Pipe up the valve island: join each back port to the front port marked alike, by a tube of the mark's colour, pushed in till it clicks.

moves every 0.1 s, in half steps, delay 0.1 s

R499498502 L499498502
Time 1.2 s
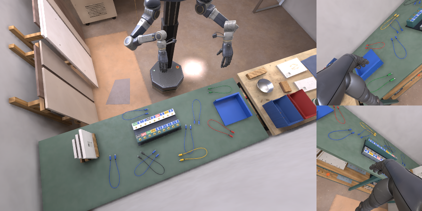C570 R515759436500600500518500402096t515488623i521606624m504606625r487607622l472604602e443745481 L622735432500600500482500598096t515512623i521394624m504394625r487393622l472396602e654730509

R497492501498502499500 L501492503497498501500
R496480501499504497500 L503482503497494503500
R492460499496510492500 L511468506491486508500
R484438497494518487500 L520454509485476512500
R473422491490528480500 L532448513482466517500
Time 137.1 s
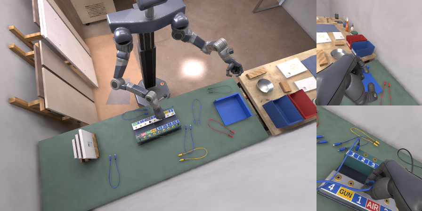C570 R514800337523597503536494407000t517539625i516557626m507544570r490541562l479540556e419763393 L631717382503564423400500496014t517474607i517432608m506457575r490460566l479461560e604745470

Rt498507498i501491497m500500497l500500498
Rt498506499i501493498r500500498
R492522502t498508498i501491497
R490526502
R489532499
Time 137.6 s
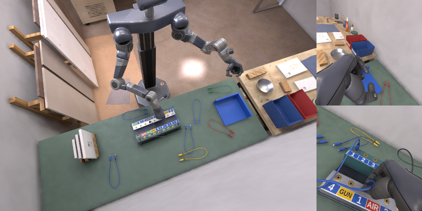C570 R514800337524597503536494407000t517539624i516558626m507544567r490541560l479540554e419763393 L631717382503564424400500496014t517474607i517432608m506457575r490460566l479461560e604745470

R491532500t498507498i501491498m500500499r499501499l500501499
R491534500t498506498i501493498
hold
R495524502t497505498i501494498m500500501r500500501l500499501
R496512503t497505499i501495499m500500502r500499502l501499502
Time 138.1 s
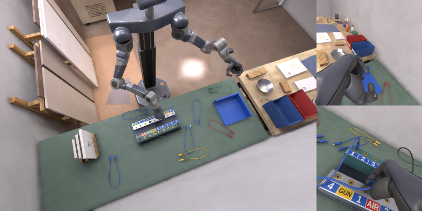C570 R513802337524597503536494407000t518538624i516557626m507544566r490542559l478541553e419763393 L630717383503564423400500496014t517474607i517432608m506457575r490460566l479461560e604745470

R499502502t498508498i501492498
R499494502i501491497m499500500r500500499l501500500
R498494504m500500498l500501499
Rt499507498i501493498
Rt499506498i501495498m500500499
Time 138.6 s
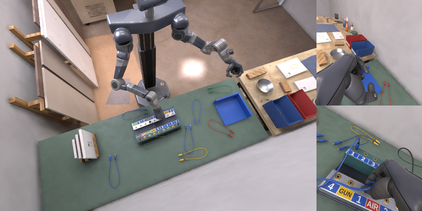C570 R514801337522597504536496407000t516538625i516556626m506544567r490541559l479540554e420763393 L631717381503564424400500496014t517474607i517432608m506457575r490460566l479461560e604745470

R496496503i501495499m500500501r500500501l500499501
Rt500504499i501496499m500500503r500500502 L496500503
Rr500499503l501499502
Rm500500503l501500502
R497498501r500499502l501500502
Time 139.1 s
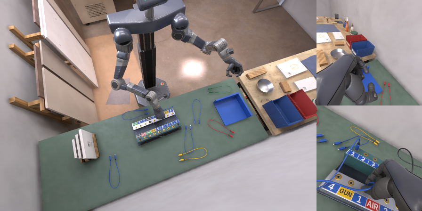C570 R514800338522597504536496407000t516538625i516557626m507544568r490541561l478540555e420763393 L631717382503564424400500496014t517474607i517432608m506457575r490460566l479461560e604745470

Ri500496499m500500502
Rr500500501
Rr500500501l500500501
Rt500504499m500500501
Rt500502499i501498499r500500501
Rt500497500i500503500m500500502r500500502l500500501
Rt499491499i499509499m500500503r500500502
Rt500489499i499510499r500500502l500500501
R497500501l500500501
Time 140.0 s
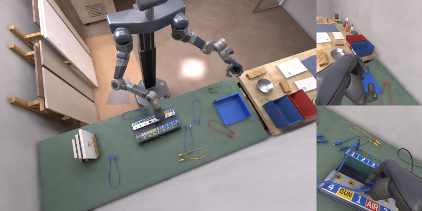C570 R514800337522597504536496407004t515533624i516561626m507544574r490540565l478540558e420763392 L631717382503564424400500496014t517474607i517432608m506457575r490460566l479461560e604745470

Rt500495500
R497500501
Rl501499501
L488498501501502498500
L476494498504506497500
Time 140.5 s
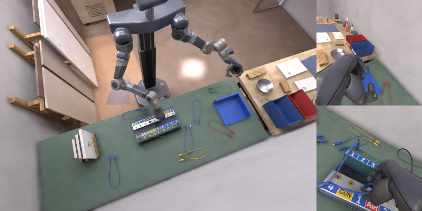C570 R514800337522597504536496407014t515526624i515567625m507544574r490540566l479539559e420763392 L630717382503564424400500496014t517474607i517432608m506457575r490460566l479461560e604745470

L454494493507512495500
L426494490511520492500
R495498502 L400500488516526488500e506484485
R489492499 L382506483519530485500e507482479
R486478497 L373512480519534485500e504480468
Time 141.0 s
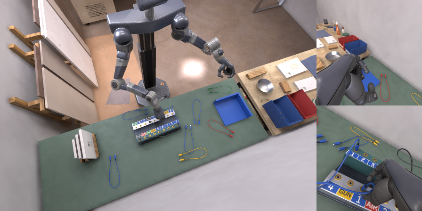C570 R513799337522597504536496407014t515526624i515567625m507544574r490540566l479539560e419762392 L608718379495573432402509517014t517474607i517432608m506457575r490460566l479461560e605741465

R482462495 L370518480519536485500e500482462
R480444494 L372522481519536485500e497480455
R482424495501502498500 L373524482521534486500e493478444
R483408498500508496500e495466470 L374528481521534486500e487478439
R481396497498514492500e498466470 L373532480519536485500e489468440
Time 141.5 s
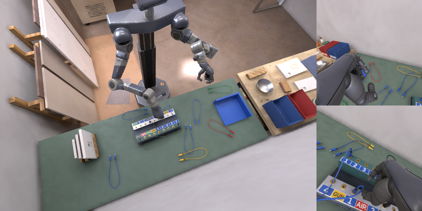C570 R509782336524597503533495406014t515526624i515567625m507544574r490540566l479539560e416756388 L573725374487586451415515550014t517474607i517432608m506457575r490460566l479461560e604734449

R475390496498522487500e498472474 L374536481519536485500e492448446
R463388494498530483500e497476480 L376540482519534485500e487438443
R448392491496536482500e493478487 L378544482519534485500e471454435
R437400487495538479500e489480492 L378548482521534486500e454478428
R428406482496538478500e485482494 L378552482521534486500e443492429
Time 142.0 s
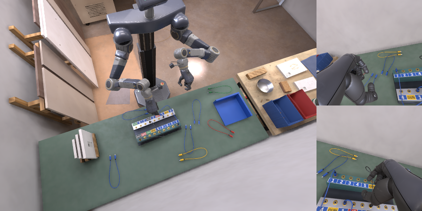C570 R498751332538592490503488401014t515526624i515567625m507544574r490540566l479539560e413750384 L539737369487596473439514578014t517474607i517432608m506457575r490460566l479461560e596721429

R419414477496540478500e481484497 L381556482519534485500e437498435
R411422475495540479500e479484500 L385560482519534485500e435502438
R406430477495540479500e478488502 L387566483518534487500e432506448
R402436475495540479500e477490506 L390572485516530488500e430512453
R397444472495538479500e476492507 L396578487515526490500e428520461
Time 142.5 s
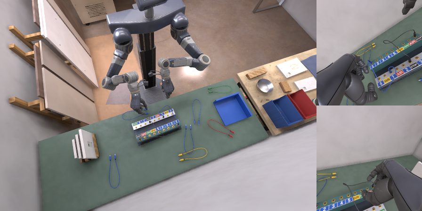C570 R477731326549583472467488406014t515526624i515567625m507544574r490540566l479539560e408748385 L511753365495600492465505594014t517474607i517432608m506457575r490460566l479461560e580720415

R392452472495538479500e476494512 L401584486511520492500e427528470
R391458471495540479500e477496513 L407590487505512496500e426544481
R390464468495540479500e480498512 L417598490503506499500
R388472468495538479500e481502515 L425606492
R393482470496534482500e483504516 L437612491
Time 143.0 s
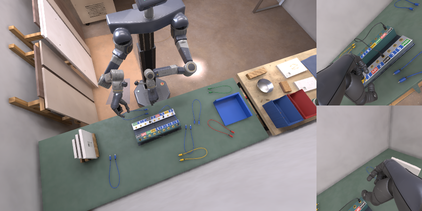C570 R448719316550571450433494426014t515526624i515567625m507544574r490540566l479539560e401746389 L486778362500600501478499598014t517474607i517432608m506457575r490460566l479461560e558729407

R405494474497528485500e484506517 L449618493
R424500480496518491500 L462614495
R450504487497510496500 L474604498
R474506493 L485584499
L491554500
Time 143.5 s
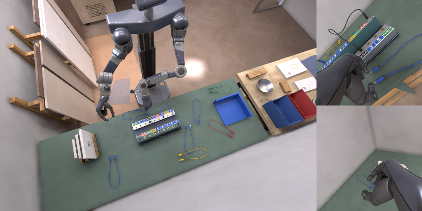C570 R427717309546565439420500440014t515526624i515567625m507544574r490540566l479539560e397748393 L475808360500600501478499598014t517474607i517432608m506457575r490460566l479461560e543742409

L496528500
L497512501
hold
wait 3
R496502503 L500500500
R496504503
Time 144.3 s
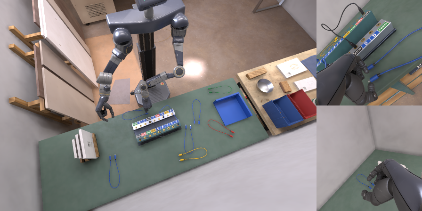C570 R427717309546565439420500440014t515526624i515567625m507544574r490540566l479539560e396748394 L474814360500600500478499598014t517474607i517432608m506457575r490460566l479461560e541746411

hold
hold
hold
L499502502498492499500e495496497
L502504501498484499500
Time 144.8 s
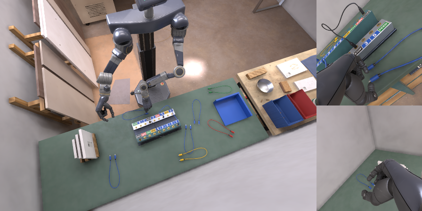C570 R427718309546565439420500440014t515526624i515567625m507544574r490540566l479539560e397749394 L475814360500600500477500597014t517474607i517432608m506457575r490460566l479461560e541746411

L502506501500476500500
L504508502500468500500
L504508502500464500500
L505508503499466497500
L505512503499468497500
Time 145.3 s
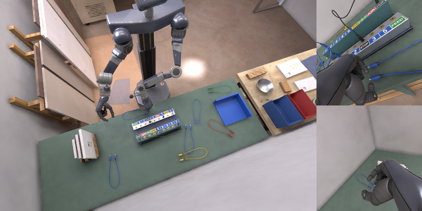C570 R427718309546565439420500440014t515526624i515567625m507544574r490540566l479539560e397749394 L476816360500600500449500586014t517474607i517432608m506457575r490460566l479461560e533747412

L504516502500474500500
L500524500500484500500e479502505
L498530499e485502503
L497524501
L499514502500500500500
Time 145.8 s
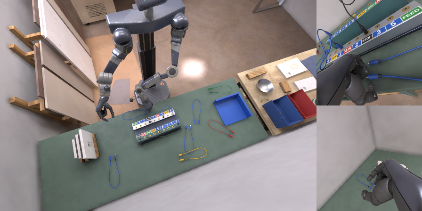C570 R427718309546565439420500440014t515526624i515567625m507544574r490540566l479539560e397749394 L477822360500600500438500578014t517474607i517432608m506457575r490460566l479461560e528748413

L499506502
L497502501
hold
hold
L491504495500516500500t500495500i501505500
L488506489500532500500
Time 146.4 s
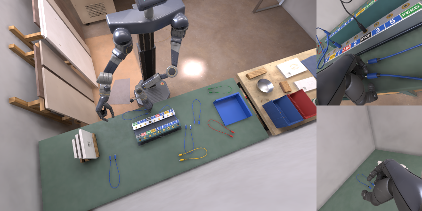C570 R427718309546565439420500440014t515526624i515567625m507544574r490540566l479539560e397749394 L477823360500600500438500578014t517474607i517432608m506457575r490460566l479461560e528748413

L492504494500538500500i500505500
L496504498500538500500i500505500
L497504501500538500500t500499500i500505500
L497504501501536498500t500499500e538496497
L498504504501524498500t500497500i500504501
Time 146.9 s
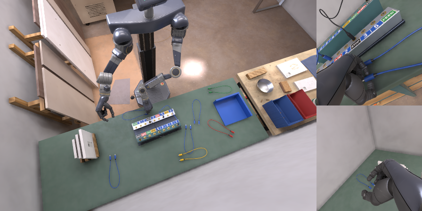C570 R427718309546565439420500440014t515526624i515567625m507544574r490540566l479539560e397749394 L476823358500600499467500594005t517469606i518440607m506457574r490460566l479461560e536749413

L498504504t500496500i500504501
Lt500496500i501505500
Lt501495497i501505497m500500499r500500499l500500499
Lt501489493i502510493m500500497r500500497l500500497
Lt502484490i503514490l501500497
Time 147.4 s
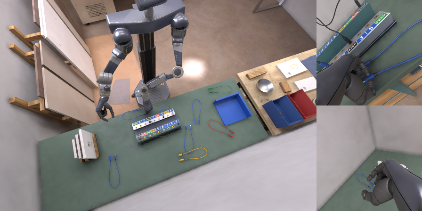C570 R427718309546565439420500440014t515526624i515567625m507544574r490540566l479539560e397749394 L476823358500600499477501597001t518466606i519443608m506457574r490460566l479461559e539748412

L498502504m500500497r500500497
L498488504t502485492i503515492m500500497r500500497l501499497
L499470502499498502500m500500497r500500497
L498440499497496505500m500500497r500500497
L500412500498492508500m500500497r500500497l500500498e531470485
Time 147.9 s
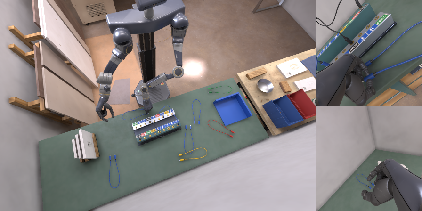C570 R427718309546565439420500440014t515526624i515567625m507544574r490540566l479539560e397749394 L476818358499600499476501597000t518465605i519443607m506456569r490460561l479460555e542747412

L504390500495486513500e538464484
L505378503491482520500m500500497r500499497l500500498e544470490
L505374503489480526500e544474494
L508372502488478527500m500500497l500499499e540476497
L512372502486480526500e535478498
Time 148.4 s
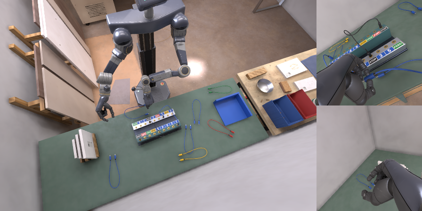C570 R427718309546565439420500440014t515526624i515567625m507544574r490540566l479539560e397749394 L477786358481598490462502592000t518465605i519443607m506456565r490459557l479460552e552738409

L515376501482482525500m500499498r499499499l500499499e533476497
L518376500479484523500e530474498
L521376502475486521500e526472498
L524378502473486517500r500498499l500499499e529470497
L529380502472488514500e529466497
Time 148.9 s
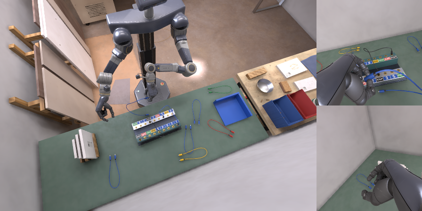C570 R427718309546565439420500440014t515526624i515567625m507544574r490540566l479539560e397749394 L482754358465588470447508585000t518465605i519443607m506455563r490459557l478459551e559733408

L533382502469490511500e528464499
L536384501467492507500e527460501
L540386501464492504500e532460504
L546386502462492500500e535460507
L554390501462492495500e541458513
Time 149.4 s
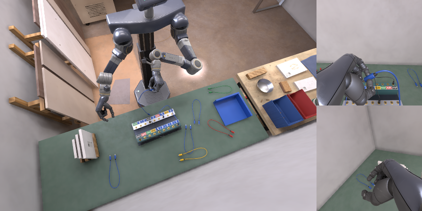C570 R427718309546565439420500440014t515526624i515567625m507544574r490540566l479539560e397749394 L492720357461571441438527574000t518465605i519443607m506455563r490457556l478458550e566722408

L559394500462492491500e549458519
L565400501460492486500e557460528
L572406502460492481500e570464539
L579412501461490475500e576468549
L586418500461488470500e576472561
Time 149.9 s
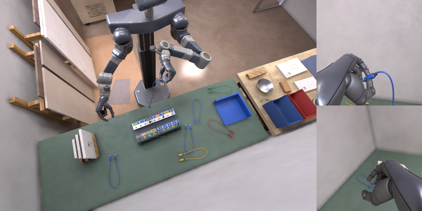C570 R427718309546565439420500440014t515526624i515567625m507544574r490540566l479539560e397749394 L511690356472548417438558553000t518465605i519443607m506455563r490457556l478458550e580710414

L590426501462488466500e584482576
L596434499463486462500e582486589
L601444502465484459500e578492600
L604454501469484456500e567506604
L604464501473484456500e555512604
